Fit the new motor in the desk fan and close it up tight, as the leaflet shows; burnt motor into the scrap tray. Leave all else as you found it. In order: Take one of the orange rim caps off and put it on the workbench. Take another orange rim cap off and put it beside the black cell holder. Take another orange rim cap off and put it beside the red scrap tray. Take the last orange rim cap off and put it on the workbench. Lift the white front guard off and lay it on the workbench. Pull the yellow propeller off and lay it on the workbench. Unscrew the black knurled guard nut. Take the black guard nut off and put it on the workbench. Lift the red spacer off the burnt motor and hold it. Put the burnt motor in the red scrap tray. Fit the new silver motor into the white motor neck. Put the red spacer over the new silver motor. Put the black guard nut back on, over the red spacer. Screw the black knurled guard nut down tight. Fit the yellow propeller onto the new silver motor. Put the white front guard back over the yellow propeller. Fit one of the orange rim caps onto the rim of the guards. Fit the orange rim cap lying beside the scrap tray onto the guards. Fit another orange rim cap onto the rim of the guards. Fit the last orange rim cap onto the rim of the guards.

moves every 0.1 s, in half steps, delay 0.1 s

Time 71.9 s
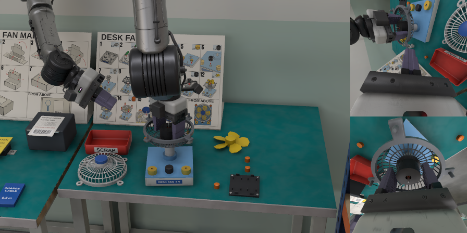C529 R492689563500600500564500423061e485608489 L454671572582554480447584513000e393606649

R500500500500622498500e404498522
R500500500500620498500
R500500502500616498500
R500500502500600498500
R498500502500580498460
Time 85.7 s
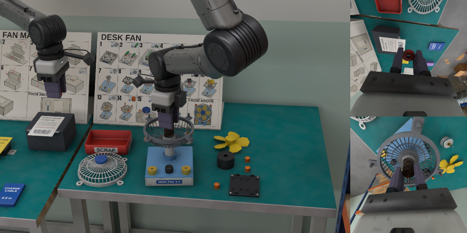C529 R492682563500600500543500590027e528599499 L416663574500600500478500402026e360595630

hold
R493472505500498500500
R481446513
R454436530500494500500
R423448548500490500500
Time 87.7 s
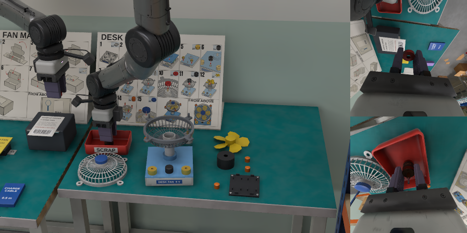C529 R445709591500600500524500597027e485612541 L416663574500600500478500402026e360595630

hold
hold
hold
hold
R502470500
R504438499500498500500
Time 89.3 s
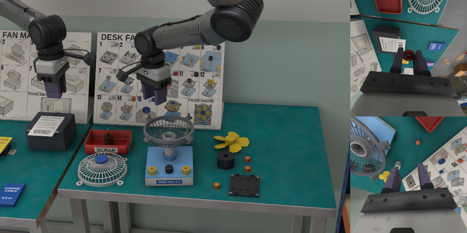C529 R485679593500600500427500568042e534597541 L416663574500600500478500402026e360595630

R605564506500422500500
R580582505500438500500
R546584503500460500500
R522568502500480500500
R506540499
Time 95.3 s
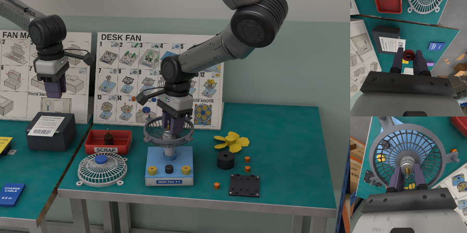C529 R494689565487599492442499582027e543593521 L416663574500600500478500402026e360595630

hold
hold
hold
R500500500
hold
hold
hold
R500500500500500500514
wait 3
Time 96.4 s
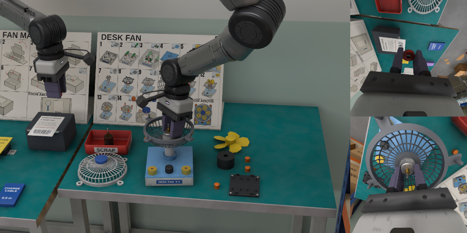C529 R494691565488599492442499581027e542593521 L416663574500600500478500402026e360595630

hold
hold
R500490500 L511500498500506500500
R500468500 L536504495500516500500
R504446501500502498500 L569506489500530500500
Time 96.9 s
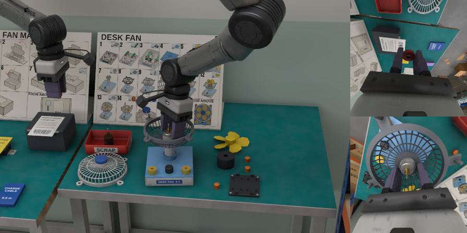C529 R494690565487599492442499581041e542593521 L416663574500600500477500403026e360596630

R508432500498506498500 L603510483500542500500
R525436499498518498507 L622512481500550500500
R557454499500542492500 L630514480500554500500
R588482497498564487513 L628514480500556500500
R605510496499576485500 L626516482500556500500
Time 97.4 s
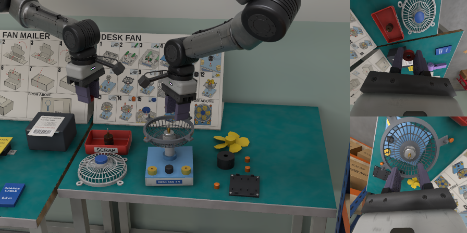C529 R500676565490599493454501589043e549587514 L441665570500600501443501418026e383608626

R609536497503578486506 L628518482500554500500
R601558495504574489500 L628520482498554500500
R587576494504564491503 L624524479498554500500
R566594496503550493500 L621532483500554500500
R545596499503534494500 L611536485500548500500
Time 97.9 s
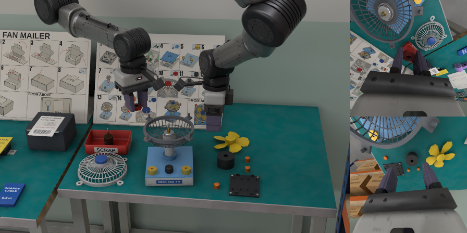C529 R525686563497600498517502598061e547587505 L474671565500600501411500455026e416614623

R523582498501518496500 L582540489498534500500
R508558502 L548536493498520500500
R498530502 L519522498500510500500
hold
hold
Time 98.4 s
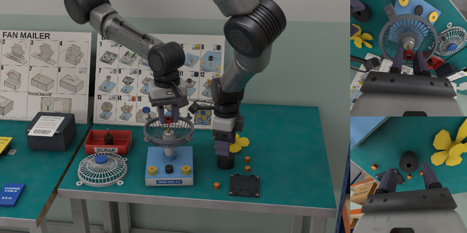C529 R531704563500600499533501594061e539595512 L492679563500600501402500481026e436612618

R500500500
hold
hold
L500512500
L500524500498500500500
L500532500
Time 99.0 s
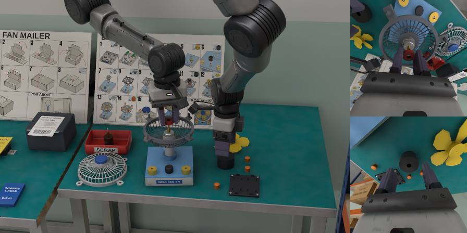C529 R531703563500600499533501594061e540595511 L492681563500600501402500481026e436612618

L500534500
L500530500
L498520498
L500510500
hold
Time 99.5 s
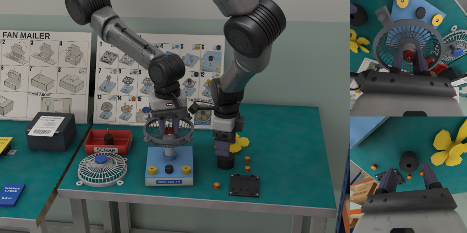C529 R531703563500600499533501594061e540595511 L492688563500600500402500481026e437612616

L500502500
hold
L500500500
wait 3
R502524500502502500500 L500500500500500500514
R502546500
R500554500
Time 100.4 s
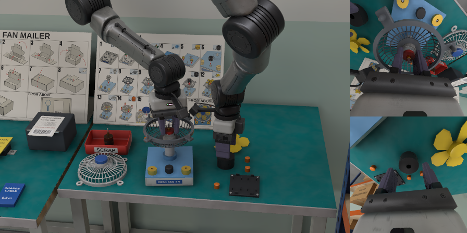C529 R532707563500600500534500594061e539595512 L492688563500600500402500481026e437612615

R500544502500500500460
R502526500500500498460
R500510500500500498460
R500500498500500500500
R500500500500500500460
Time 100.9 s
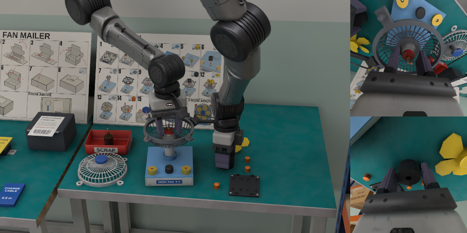C529 R532714563500600500534500594051e533600518 L492688563500600500402500481040e437612615

R500500500500500500490
R500496500500500500490
R500472500500498500490
R498444500500496500500 L500496500
R492414498500488500500 L502476498
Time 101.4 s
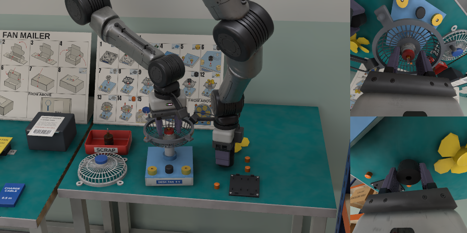C529 R531710564500600500533500594049e534599517 L492688563500600500402500481040e437612615

R482394499500476500500 L498454500500500498496
R467386500500458500500 L487444504498504489500
R453392501500440502500 L470446508496510479486
R437406500500424502500 L442460517494518458500
R431422501500414502500e537466511 L418472523491526439478
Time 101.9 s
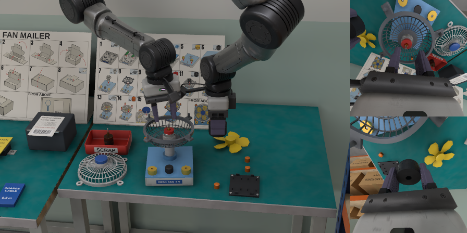C529 R524684563500600501499499600049e547587505 L488676564511599498402510485032e431613622

R427440500500412500500e530476526 L401482526494530427500
R429456500498412500500 L401486526496530426488
R435472498498418500500 L408492521498526428500
R441482499500424500500 L415496518500522435500
R441492499500426500500 L424498516503520444495e423474528
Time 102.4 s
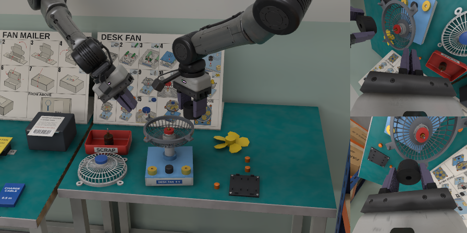C529 R507672563500600501431500573049e553582511 L466672570564576485424565505003e401610642

R437502500498418500500 L438498513503516454500e453480521
R438514502498420500500 L457498512503510466500
R453528501500438500500e478524539 L477500504501504482500
R470530496500462500500e474526507 L494500499
R486520497
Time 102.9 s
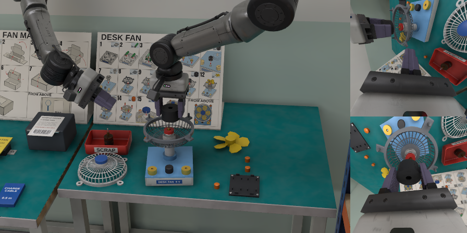C529 R493675563500600500402500519049e551585524 L454672572582554480448584513000e388606646

R498506502500496500500
hold
hold
hold
hold
R500518498
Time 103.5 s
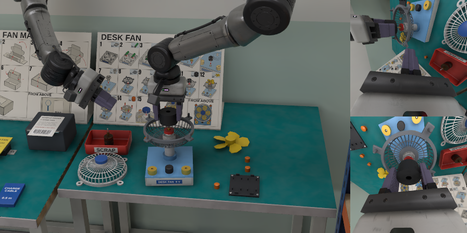C529 R492677563500600500401500515049e549587524 L454672572582554480447584513000e388605646

R500538498500500502500
R498550498 L498500500
R498546500
R500536498
R500524500500504500500 L500500500
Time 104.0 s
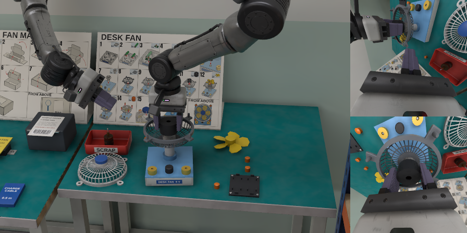C529 R492685563500600500401500515049e546590525 L454671572582554480447584513000e388605646

R500514500500530500500
R500506500500560500500
R500502498500588500500
R500502498500608500500
R500502498500618500500
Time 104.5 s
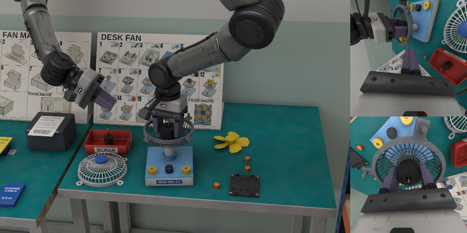C529 R492689563500600500413500549049e541594519 L454671572582554480447584513000e388605646

R500502498500622500500
R500502498500622500500
R500502498500620500500
R500502498500620500500
R500502498500620500500
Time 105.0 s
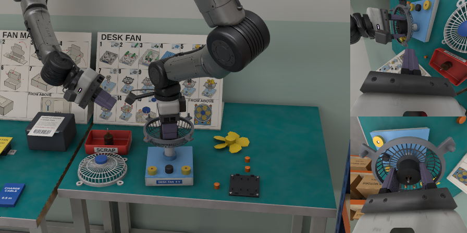C529 R492689563500600500499500600049e529600504 L454671572582554480447584513000e388605646

R500502498500620500500
R500502498500620500500
R500502498500620500500
R500502498500622500500e436514471
R500502498500622500500
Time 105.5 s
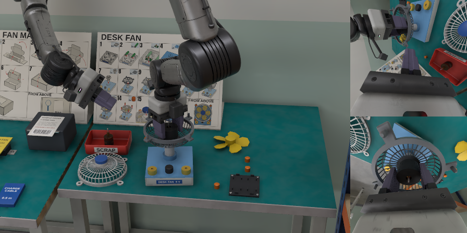C529 R492689563500600500586500550049e513605494 L454671572582554480447584513000e388605646

R500502498500620500500
R500502498500620500500
R500502498500620500500
R500500498500622500500
R500500498500622500500
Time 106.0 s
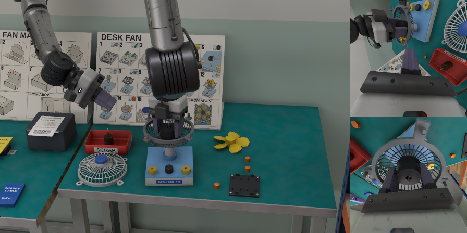C529 R492689563500600500586500450049e494608489 L454671572582554480447584513000e388606646

R500500498500620500500e409502507
R500500498500620500500
R500500498500620500500
R500500498500616500500
R500500498500600500500e421494531
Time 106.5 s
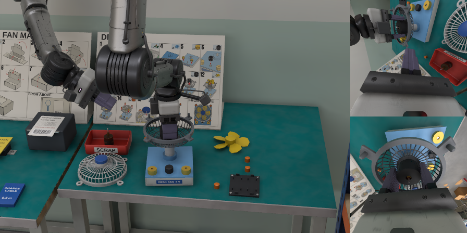C529 R492689563500600500499500400049e470608492 L454671572582554480447584513000e388605646

R500502498500578500512
R500502498500546500500
hold
hold
R500500500
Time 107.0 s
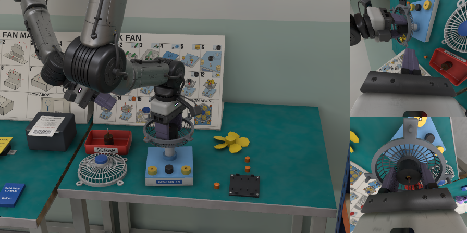C529 R492689563500600500445500417056e457607498 L454672572582554480447584513000e388605646

hold
hold
hold
R500498500500472500500
R500498500500440500500
R502500500500410500500e578506464
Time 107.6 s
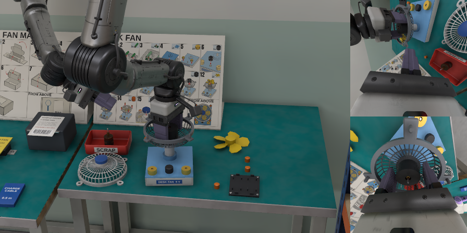C529 R492689563500600500450500413061e458608497 L454671572582554480447584513000e388605646

R502500502500392500500
R502500500500382500500
R500500500500380500500
R500500500500380502500
R500500500500382502500e599494493
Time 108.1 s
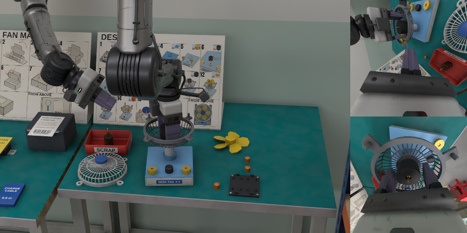C529 R492689563501600500540500408061e480608490 L454671572582554480447584513000e388605646

R500500500500382502500
R500500500502382500500
R500500500502380500500
R500500500500382500500
R502500500500380500500
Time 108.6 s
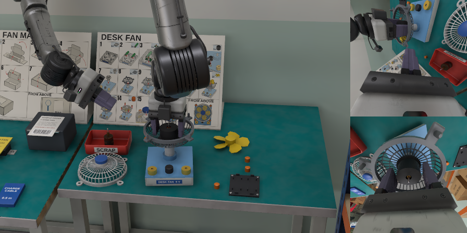C529 R492689563500600501599500490061e503606490 L454671572582554480447584513000e388605646

R500500500500380502500
R500500500498382500500
R500500502500382500500
R500500502500382500500e565482541
R500500498500382500500
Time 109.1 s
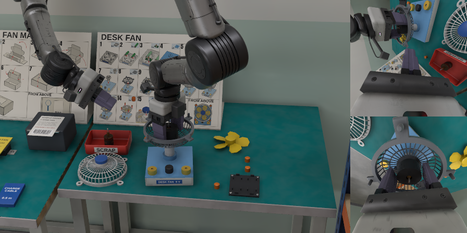C529 R492689563500600500557500582061e520603497 L454671572582554480447584513000e388605646

R500500500500382500500
R500500500500380502500
R500500502500380500500
R500500500500382500500
R498500500500384500500
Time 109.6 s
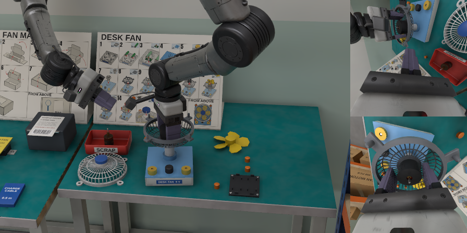C529 R492689563500600501457499590061e535598509 L454671572582554480448584513000e388605646

R502500500498386500500
R502500500500402500500
R500500500500424500460
R498500498500456500460
R500498502500484500460
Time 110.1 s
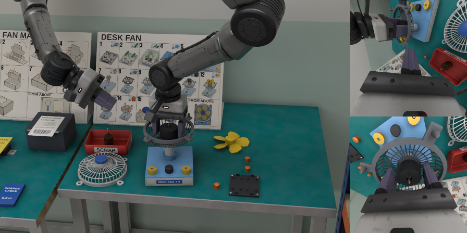C529 R492689562500600501402500522061e543592523 L454671572582554480448584513000e388605646

R500500500500498500460
R500500500498502500460
R500500500498500500490
R500500500500506500490
R500500500500530500490
